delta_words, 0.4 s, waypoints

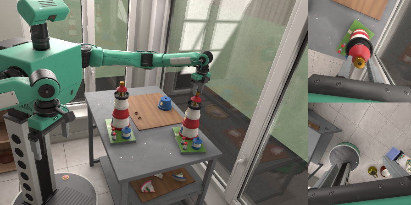R -266 518 584, 0 100 0, -37 0 -93, 110. L 323 610 1241, 0 100 0, 82 0 57, 37. Base. Camera 945, 5 50 87, 99 -11 0

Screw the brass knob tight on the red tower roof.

R right 0 L right 0 cw 14 close 14 B500500500
